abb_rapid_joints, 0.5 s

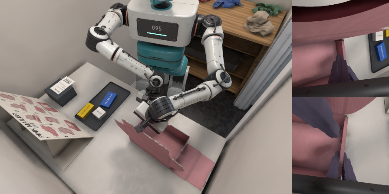R joints 101 -4 -115 88 77 -75 115, 500 34 21, 42 -15 -89, -33 -94 0, 9. L joints 76 17 -61 64 87 -95 26, 552 44 95, -10 -38 -92, -30 -87 39, 0. Torso joints 356. Base. Camera 881 198 800, -56 -21 -80, -31 95 -3
T_ROB_R: MoveAbsJ [101.5,-4.2,-115.0,87.6,77.0,-74.6,115.0], vmax, fine, tool0;
T_ROB_R: g_MoveTo 9.0;
T_ROB_L: MoveAbsJ [76.4,17.2,-61.0,64.3,87.4,-95.2,25.9], vmax, fine, tool0;
T_ROB_L: g_MoveTo 0.0;
Set_torso [356.4];
Set_base [0.0,0.0,0.0];

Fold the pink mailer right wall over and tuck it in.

T_ROB_R: MoveAbsJ [103.5,4.5,-117.6,96.9,74.3,-70.4,112.6], vmax, fine, tool0;
T_ROB_R: g_MoveTo 6.8;
T_ROB_L: MoveAbsJ [79.5,27.5,-63.7,67.0,82.0,-96.4,23.8], vmax, fine, tool0;
T_ROB_L: g_MoveTo 0.3;
Set_torso [357.5];
Set_base [-0.1,0.1,0.0];
